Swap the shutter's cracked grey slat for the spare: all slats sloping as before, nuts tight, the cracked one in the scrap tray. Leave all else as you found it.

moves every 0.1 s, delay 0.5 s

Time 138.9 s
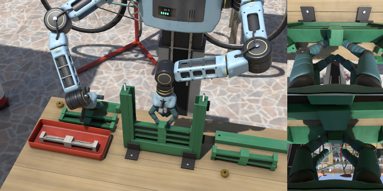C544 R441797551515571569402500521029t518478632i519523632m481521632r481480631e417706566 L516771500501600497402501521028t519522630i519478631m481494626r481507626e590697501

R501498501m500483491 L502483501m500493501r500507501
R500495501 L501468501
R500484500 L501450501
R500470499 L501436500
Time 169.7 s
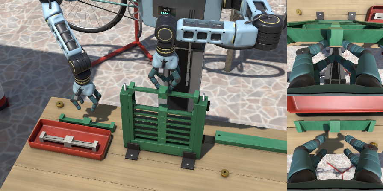C544 R438786533500600500403500522042t518471631i519529631m481529631r481471631e407689589 L516727500501600498402502521025t518520630i519479631m481495626r481505626e592674499

R502523500 L500520501
R502534500 L500529500
R501536501499500501500 L501532500
R501531501 L501528500t500479492i500536480
R501523501 L502522502
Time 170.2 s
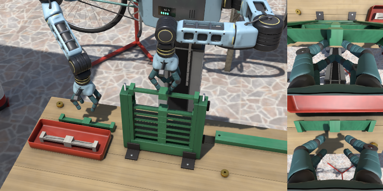C544 R438787533500600500403500522042t518471631i519529631m481529631r481471631e407689589 L516729500501600498402502520025t518520630i519479631m481495626r481505626e592675499

R502514501
L502506502
hold
R501500501
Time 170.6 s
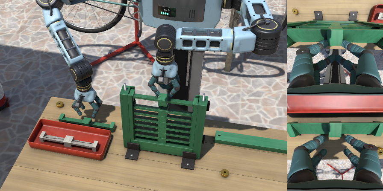C544 R438797532500600500403500522042t518471631i519529631m481529631r481471631e408693583 L516738499501600498402502521025t518520630i519479631m481495626r481505626e592679499

hold
hold
Rt500512500i500488500m500488500r500512500 Lt500489497i500520493m500509496r500491496
R500499501t500506498i500491498m500491498r500509498 L501498500t500499500i500499500m500499500r500499500
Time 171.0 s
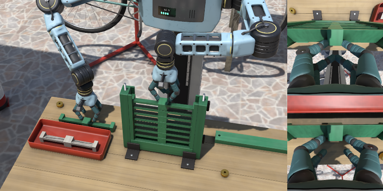C544 R438801533500600499403500522042t518471631i519529631m481529631r481471631e409695582 L516741500501600498402502521025t518521630i519479631m481495626r481505626e592680499

Rt500504500i500496500m500496500r500504500 Lt500502500i500498500m500498500r500502500
Rt500501500m500495500r500505500 Lt500504500i500496500m500496500r500504500
Rt501500500 L501499501t500511500i500491500m500485502r500516502
Rt500501500i500498500m500498500r500502500 Lt500517500i500485500m500476504r500524504
Rt500510497i500484495m500487495r500512496 L501498501t500510501i500489500m500477504r500523504
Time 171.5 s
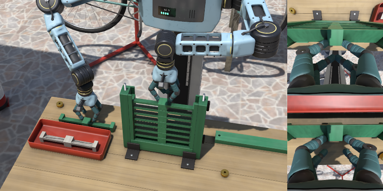C544 R438801533500600499403500522029t518478631i519523631m481522631r481478631e409695582 L516741500501600498402502521027t518521630i519478631m481494626r481506626e592680499

Rt500519493i500472488m500475488r500524489 L501495501m500484502r500516502
Rt500524490i500466483m500470483r500529484 L502481501i500499500m500491501r500509501
R501495501m500480488r500520488 L503466501
R501482501t500524490i500465482m500482489r500519489 L512448501500499500500r500503501
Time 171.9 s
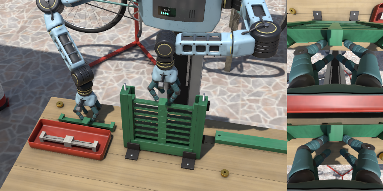C544 R438801533500600499403500522030t519477631i519524631m481518631r481482631e409695582 L516741500501600498402502521047t518532631i519469631m481481628r481519628e592680499

R501466501 L523438501500497500500r500502500
R501446500 L544443501500490500500m500499500
R502431500 L563457500500483500500
R502422501 L577474499501477500500e570492518
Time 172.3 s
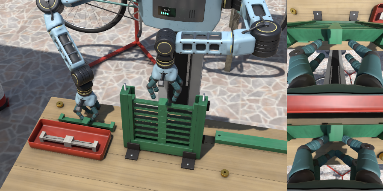C544 R438801533500600499403500522025t518480630i519521631m481505626r481494626e409695582 L516736500501600498402502520057t518536631i519464631m481465631r481534631e592678499

R502417501 L584487499501474500500e577498526
R501416501501500500500 L587495499501472499500e578503534
R501415501 L588499500501472499500e577506543
R501416501 L588500500501472499500
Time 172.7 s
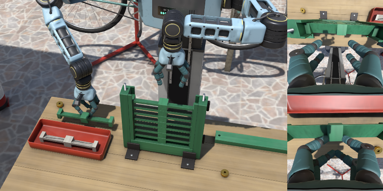C544 R438787532500600499403500523025t518480630i519521631m481505626r481495626e407690589 L526719500501600497401501513056t518536631i519464631m481464631r481536631e603671501

R501415501 L588501500501472499500
R503416501 L588503500501472499500
R507416499 L587508500501472500500
R516419495 L584519500501472500500
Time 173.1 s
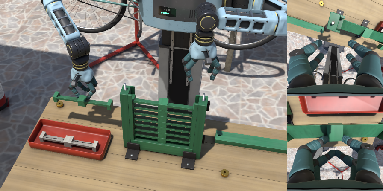C544 R438762532500600499403500523025t518480630i519521631m481505626r481495626e407684599 L552716499500600498401500484056t518536631i519464631m481464631r481536631e627671510

R527424490 L578532501501472499500
R542435483e499480448 L567549500501472499500
R555447478 L553563501500472499500
R565463473 L536574501500472499500
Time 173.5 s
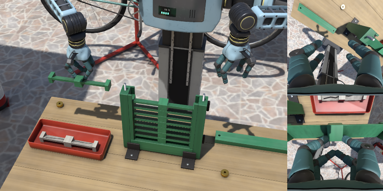C544 R439735532500600499403500523025t518480630i519521631m481505626r481495626e407681602 L579716498500600499410500456056t518536631i519464631m481464631r481536631e648676530

R572477470 L523581502500472499500
R576488469500499500500 L512585502500472499500
R578494469e534479424 L506586503499472500500
R579498469e542482427 L502587503499472500500
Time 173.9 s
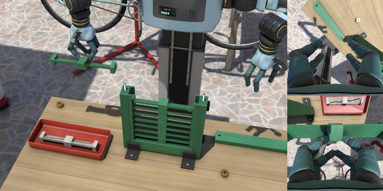C544 R449714528500600499403500523025t518480630i519521631m481505626r481495626e407677589 L601729498500600500427500431056t518536631i519464631m481464631r481536631e657681549

R579499469e549483432 L502586503499473500500
R579500469e555486437 L501580503499477500500
R579501469499499499500e560488443 L501570503499482500500
R577508470 L500553504
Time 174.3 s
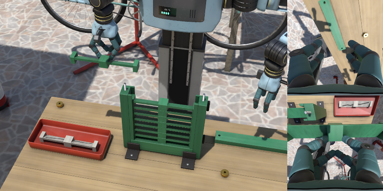C544 R472708518499600500402499522025t518480630i519521631m481505626r481495626e414669564 L606754498501600501451501413056t518536631i519464631m481464631r481536631e657683551

R572516472 L500537504
R554530479 L500521503
R535539488
R517538495
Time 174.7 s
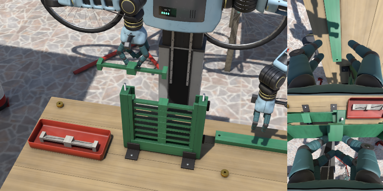C544 R499708507498600500402498521025t518480630i519521631m481505626r481495626e430664544 L606782498501600501477501403056t518536631i519464631m481464631r481536631e655687543

R506531499 L498500502
R501519500
hold
hold
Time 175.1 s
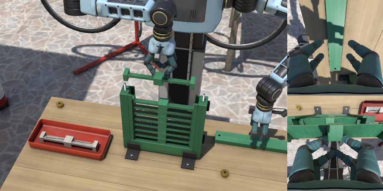C544 R515715500498600500402498521025t518480630i519521631m481505626r481495626e446665533 L607789498500600500479500402056t518536631i519464631m481464631r481536631e653689540

hold
hold
R499500502
hold
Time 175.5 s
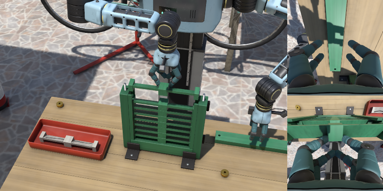C544 R516723500499600500402499521025t518480630i519521631m481505626r481495626e447669531 L606789499501600500479500402056t518536631i519464631m481464631r481536631e653690540

hold
L498499501
R498500502
L497499501
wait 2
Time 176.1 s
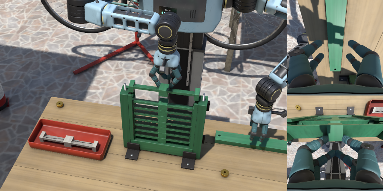C544 R517724500499600499402499521025t518480630i519521631m481505626r481495626e447669531 L606789499500600500479500402056t518536631i519464631m481464631r481536631e653690540

hold
hold
R499500502498500500500 L500500501
R499501502
R499503502497500500500
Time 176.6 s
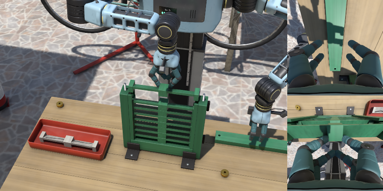C544 R516724500499600499402499521025t518480630i519521631m481505626r481495626e447669532 L606789498500600500479500402056t518536631i519464631m481464631r481536631e653690539

R499506502i499464481 L499499501
R500509501
R500511501
R499509501
R499505502
hold
